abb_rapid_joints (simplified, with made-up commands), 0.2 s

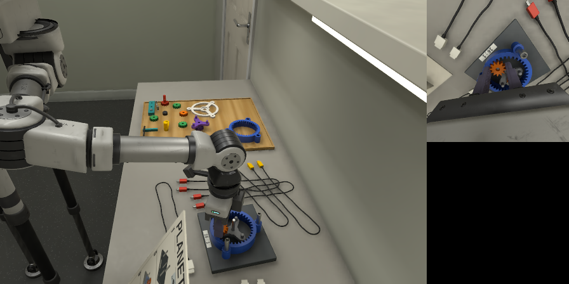R joints 83 95 -101 92 -85 79 -148, 673 -338 55, 0 0 -100, 41 91 0, 32. Torso joints 638. Base. Camera 587 -802 641, 11 80 -59, 99 -12 2
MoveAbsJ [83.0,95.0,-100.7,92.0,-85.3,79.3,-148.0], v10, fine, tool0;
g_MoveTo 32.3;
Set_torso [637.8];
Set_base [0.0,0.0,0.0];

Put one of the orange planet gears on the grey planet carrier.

g_MoveTo 47.3;
Set_base [-0.1,0.0,0.0];
